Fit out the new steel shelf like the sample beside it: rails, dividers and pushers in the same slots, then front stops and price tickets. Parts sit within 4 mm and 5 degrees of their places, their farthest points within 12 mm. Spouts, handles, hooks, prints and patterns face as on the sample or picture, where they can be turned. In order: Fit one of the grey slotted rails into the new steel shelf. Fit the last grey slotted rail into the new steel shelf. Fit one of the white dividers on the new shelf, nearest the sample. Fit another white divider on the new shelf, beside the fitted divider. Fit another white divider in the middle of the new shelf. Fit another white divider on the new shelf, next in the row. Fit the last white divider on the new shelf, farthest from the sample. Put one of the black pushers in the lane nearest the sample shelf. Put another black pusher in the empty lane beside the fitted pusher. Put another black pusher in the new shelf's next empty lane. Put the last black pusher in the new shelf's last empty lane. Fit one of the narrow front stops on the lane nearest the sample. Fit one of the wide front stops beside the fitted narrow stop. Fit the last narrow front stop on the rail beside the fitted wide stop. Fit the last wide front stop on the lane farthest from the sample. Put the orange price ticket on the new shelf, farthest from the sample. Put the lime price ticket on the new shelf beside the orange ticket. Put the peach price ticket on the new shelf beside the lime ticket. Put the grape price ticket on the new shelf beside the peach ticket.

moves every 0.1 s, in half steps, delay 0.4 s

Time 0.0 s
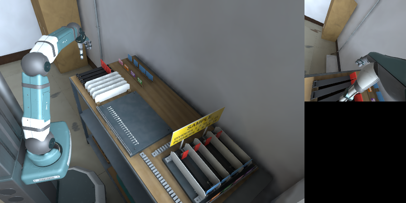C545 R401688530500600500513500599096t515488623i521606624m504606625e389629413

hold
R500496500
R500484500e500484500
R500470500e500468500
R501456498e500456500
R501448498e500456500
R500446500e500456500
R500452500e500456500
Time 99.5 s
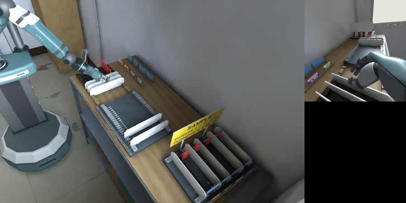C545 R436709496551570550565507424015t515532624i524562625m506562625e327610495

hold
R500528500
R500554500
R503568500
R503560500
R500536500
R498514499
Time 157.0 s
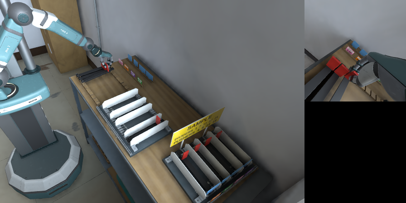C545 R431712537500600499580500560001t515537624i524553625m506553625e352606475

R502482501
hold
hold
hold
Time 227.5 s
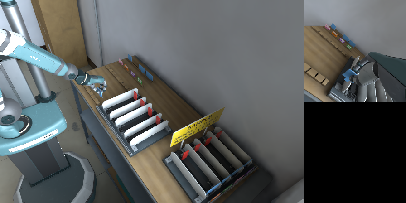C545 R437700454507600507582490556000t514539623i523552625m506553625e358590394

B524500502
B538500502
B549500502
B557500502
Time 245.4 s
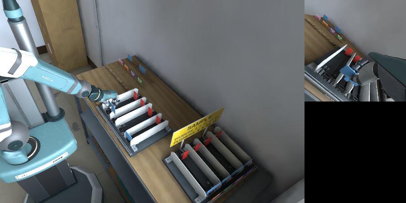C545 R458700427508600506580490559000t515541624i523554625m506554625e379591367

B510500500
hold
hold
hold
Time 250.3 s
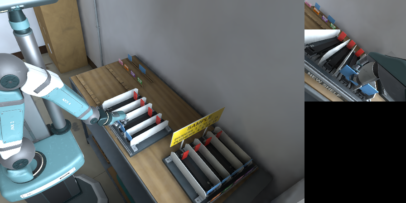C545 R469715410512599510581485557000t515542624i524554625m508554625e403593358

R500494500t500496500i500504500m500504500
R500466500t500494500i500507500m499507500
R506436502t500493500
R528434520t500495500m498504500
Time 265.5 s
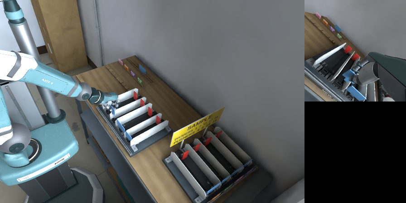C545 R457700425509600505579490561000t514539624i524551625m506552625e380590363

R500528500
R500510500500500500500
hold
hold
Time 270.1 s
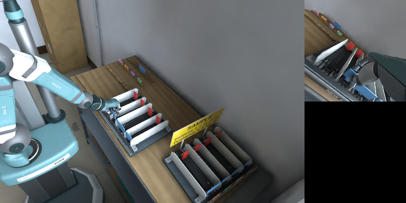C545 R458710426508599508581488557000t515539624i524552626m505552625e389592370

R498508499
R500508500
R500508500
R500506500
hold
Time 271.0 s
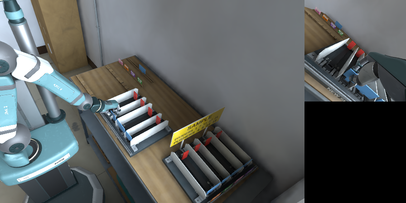C545 R458713426510599508580487559000t515539624i524552626m505552625e390593371

R502516501t503524489i497487494
R500512500
hold
hold
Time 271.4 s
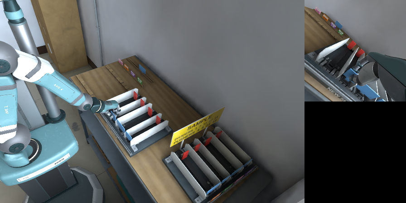C545 R458714426510599508580487559000t515540624i523553626m507552626e392593372

hold
hold
R500504500t501512496i498494498m498493497
R500502500t500501500i500499500m500499500
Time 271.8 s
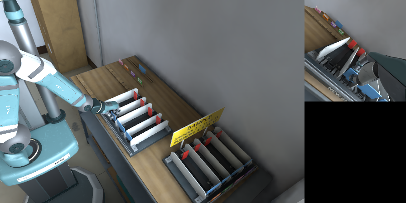C545 R458715426510599508580487559000t516540624i524552625m509552625e393593373

Rt500498500i500502500m500502500
R500494500t500496500i500504500m500504500
R500466500t500492500i501509500m501511499
R505434504t499492500i500508499m499509499
R528434520t499497500i499505499m498505499
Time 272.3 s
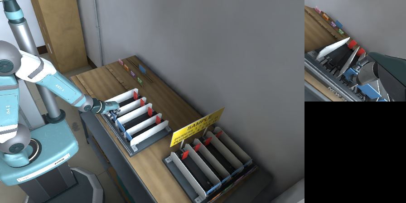C545 R458715426510599508580487559000t516538624i525554626m509553626e393593373

R556452543i499501500m498500500
R580478560m498499500
R588492566
R589500567
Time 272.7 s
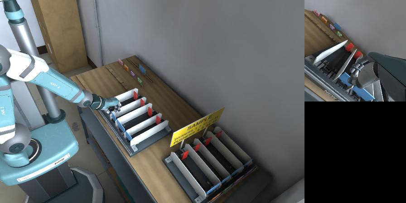C545 R460705427510599508580487559016t515531624i524562625m508563625e386591368

R591502569
R593504570
R593502570
R591504569
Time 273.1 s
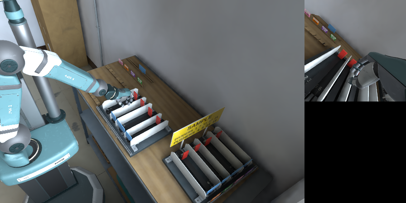C545 R475702438510599507580488559015t515532624i524562626m506562625e394594374

R591508569
R591514569503500497500
R591520569
R589526567
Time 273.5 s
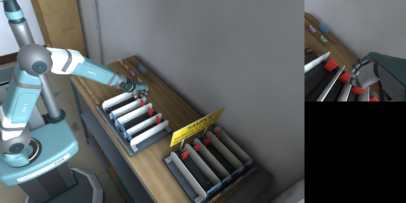C545 R494702453509599507580488559015t515532624i524561626m506562625e409602385

R589528567503500497500
R589530567
R588532566504500495500
R576530559
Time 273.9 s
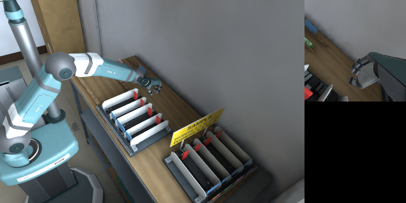C545 R513705467510599507580488559015t515532624i524561626m506562625e422615395

R560526546
R535514526
hold
hold
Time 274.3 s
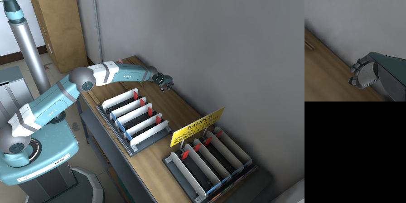C545 R531712481511599508580486559015t515532624i524561626m506562625e435636404

hold
hold
hold
hold
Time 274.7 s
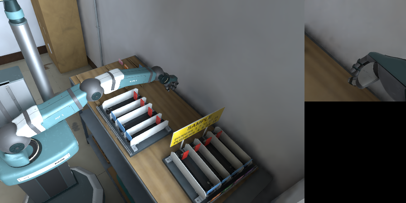C545 R538714485512599509580485559015t515532624i524561626m506562625e440654408

R499500502
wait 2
R500498500
hold
B497500500
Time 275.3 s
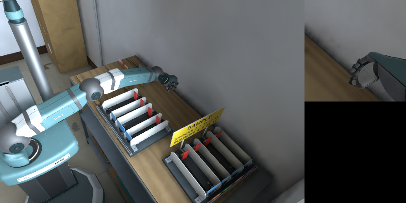C545 R538714485512599509579485559015t515532624i524561626m506562625e440653408

B490500501
B478500501
B466500500
B455500500
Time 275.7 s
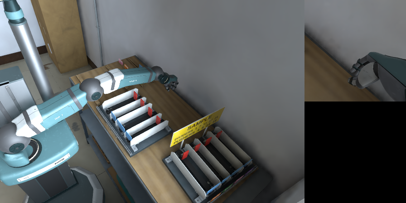C545 R538714486512599509579485559015t515532624i524561626m506562625e440653408

B447500500
B440500500
B435500500
B432500500
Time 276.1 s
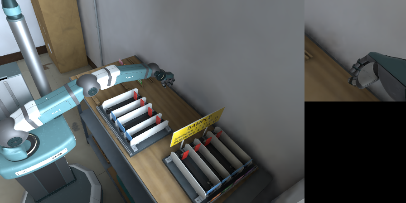C545 R530714496512599509579485559015t515532624i524561626m506562625e433653419

B431500500
B433500500
B437500500
B443500500
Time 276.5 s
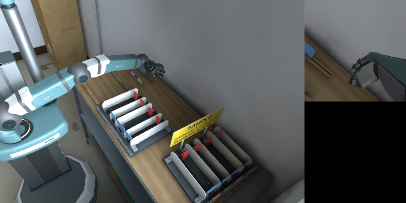C545 R516714515512599509579485559015t515532624i524561626m506562625e421653435

B450500501
B460500501
B471500500
B482500500
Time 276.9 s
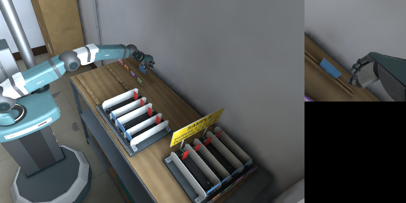C545 R499714537512599509579485559015t515532624i524561626m506562625e404653457

hold
hold
hold
hold
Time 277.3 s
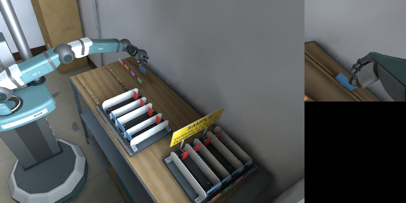C545 R490714550512599509579485559015t515532624i524561626m506562625e393653472

hold
hold
hold
hold
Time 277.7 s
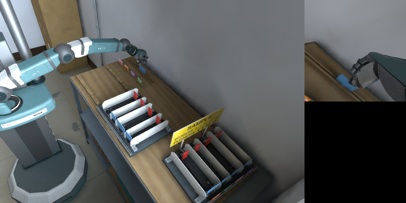C545 R490714550512599509579485559015t515532624i524561626m506562625e393653473

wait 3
R506520492498500499500
R513540484
R511552486498500499500
R505546494
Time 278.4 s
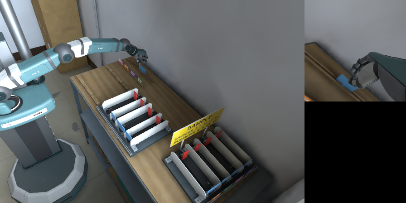C545 R490714550512599509579485559015t515532624i524561626m506562625e393653473

R501530498
hold
hold
hold
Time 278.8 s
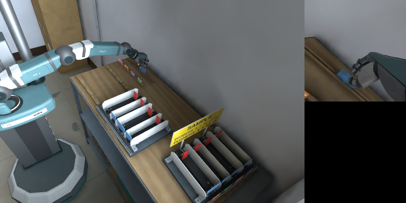C545 R492721548513599508579485559015t515532624i524561626m506562625e394657472

hold
Rt500504500i500495500m500496500
hold
Rt500504500i500494500m500496500
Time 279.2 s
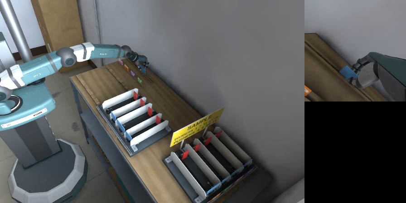C545 R492725548513599508579485559015t515532624i524561626m506562625e395659472

Rt500504500i500494500m500496500
Rt500504500i500494499m500496500
Rt500504500i500495499m500496500
Rt500499500i500499500m500495500
Rt500503499i499498499m500499499
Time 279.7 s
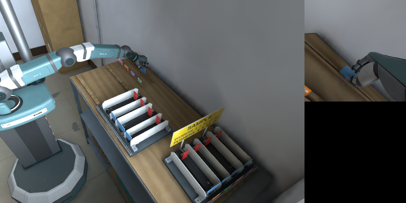C545 R492725548513599508579485559004t515537624i524555626m506557625e395659472

Rt501510497i498495498m500498498
Rt502517494i498492497m500496497
Rt502517494i498492497m499494497
Ri497491497m499493497
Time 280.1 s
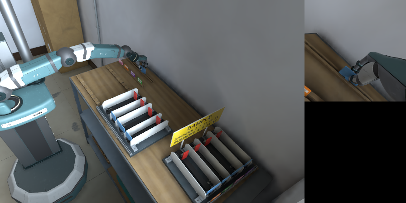C545 R492724548513599508579485559001t515537625i525553626m506553626e395659472

Ri497491496
hold
Rt502516494
R498494499
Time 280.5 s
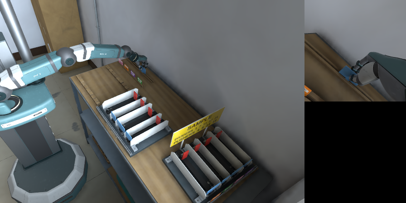C545 R492725548513599508579485559000t515540624i524552626m506554625e395659472

R498464499
R494432495
R469420478
R442428458
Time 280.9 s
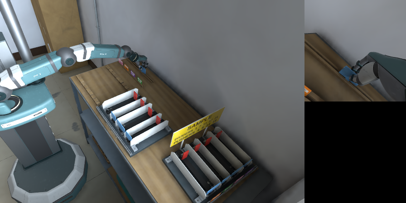C545 R492724548513599508579485559000t515540624i524552625m506553625e394658472

R420446443
R411466435499500502500
R408482433497500503500
R408490433
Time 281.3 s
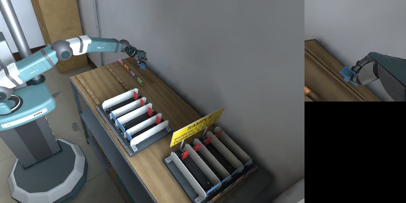C545 R486710544513599509579484559000t515540624i524552625m506553625e389640469

R408492433497500503500
R408492433
R406490434498500506500
R406490434
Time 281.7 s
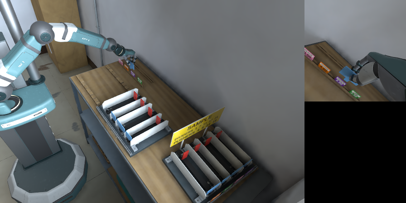C545 R470705532513599508579485559000t515540624i524552625m506553625e380621462

R408492433
R408492433497500503500
R408490433
R408490436499500504500
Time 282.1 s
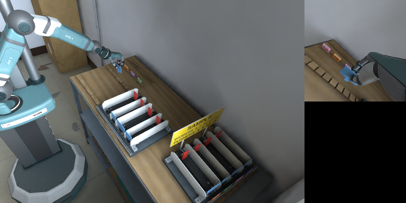C545 R448703516511599508579486559000t515540624i524552625m506553625e364603450

R408492436
R411492435499500504500
R420492443
R436492456497500503500
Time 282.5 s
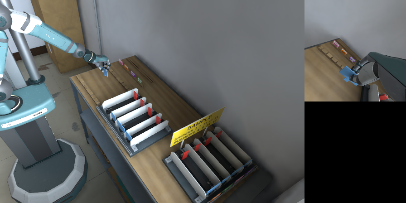C545 R431701504510599507579487559000t515540624i524552625m506553625e353596442

R463496475
hold
hold
R502500501499500502500
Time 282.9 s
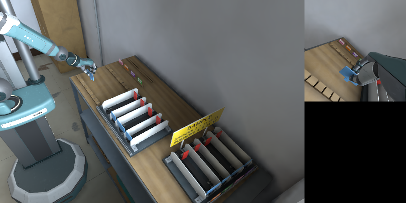C545 R413700492509599507580488559000t515540624i524552625m506553625e337591431

hold
hold
hold
hold
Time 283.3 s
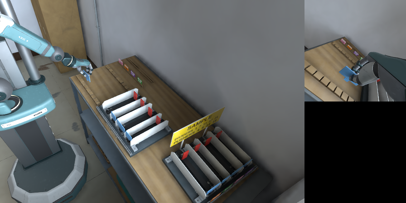C545 R410700490508599506580490559000t515540624i524552625m506553625e333590427

B503500500
B512500500
B526500500
B539500501
B550500501
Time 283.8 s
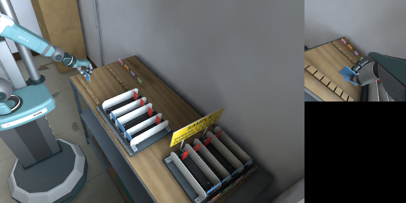C545 R410699490508600506580490559000t515540624i524552625m506553625e333590427

B558500501
B563500501
B566500501
B565500501
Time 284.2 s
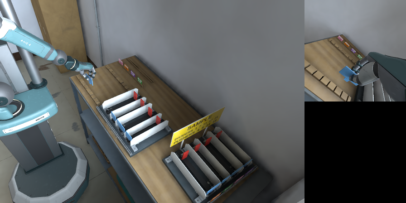C545 R417699480508600506580490559000t515540624i524552625m506553625e339590420

B561500501
B553500501
B543500500
B531500500
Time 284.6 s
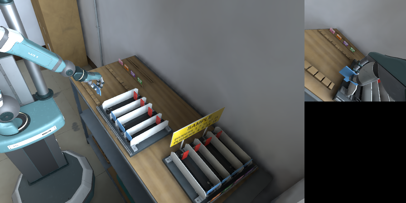C545 R433699459508600506580490560000t515540624i524552625m506553625e354590400

B518500500
hold
hold
hold
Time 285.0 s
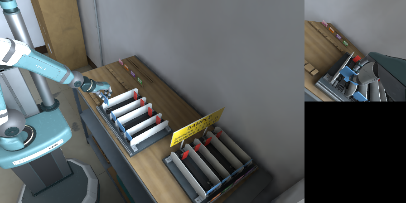C545 R446699441508600506580490560000t515540624i524552625m506553625e369590379

hold
hold
hold
hold
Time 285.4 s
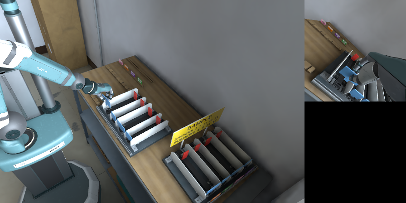C545 R447699441508600506580490560000t515540624i524552625m506553625e370590378

hold
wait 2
R500522500504504498500
R501544498508506496500
R501554498507506498500
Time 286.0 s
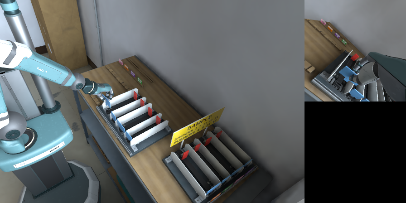C545 R447699440508600506580490560000t515540624i524552625m506553625e370590378

R501546498
R498528499
R498510499
hold
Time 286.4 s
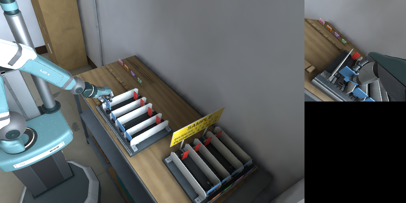C545 R447706440509599510581487557000t515540624i524552625m506553625e375591382

hold
hold
hold
hold
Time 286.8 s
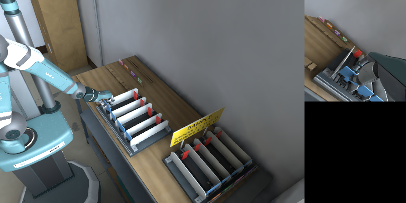C545 R447710440509599510581487556000t515540624i524552625m506553625e378592384

hold
Rt501516494i498492497
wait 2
R500502500
R500504500
R500508500
R500508500
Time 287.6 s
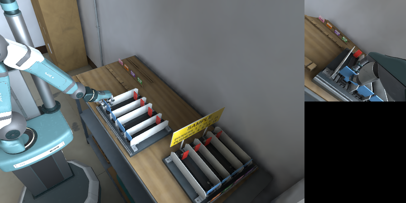C545 R447710440509599510581487557000t515540624i524552625m506553625e378592384

R500510500
R498508499
R498506499
hold
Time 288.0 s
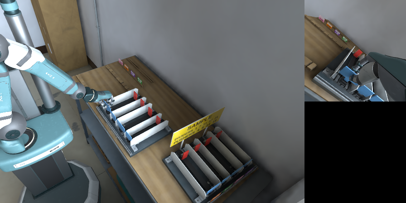C545 R447711440509599510581487557000t515540624i524552625m506553625e379592384

hold
hold
R500508500t502522490i497489495m499490495
R499512502t503524489i497488495m499490494
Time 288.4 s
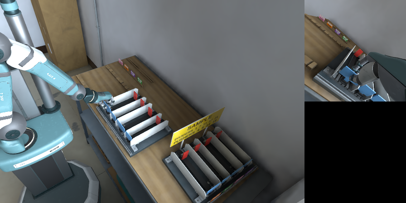C545 R447712440509599510581487556000t515540624i524552625m506553625e380592385

R499516502m500489494
R497516500i496488495
R497514500500500500500
hold
hold
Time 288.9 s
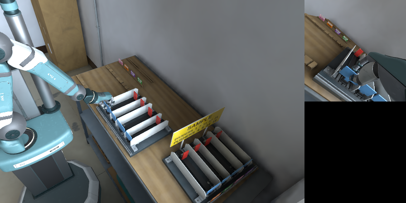C545 R447713440509599510581486556000t514540624i525552625m505553625e381593386

hold
hold
R498506499506510505500
R500506497512518510500
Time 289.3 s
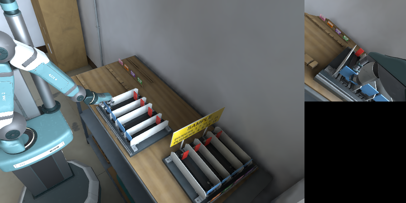C545 R447715441510599511581486557000t515541624i524552626m508553624e382593387

R500506497511514509500
R498506499
hold
hold
R498504499t502512496i498494498m498494498
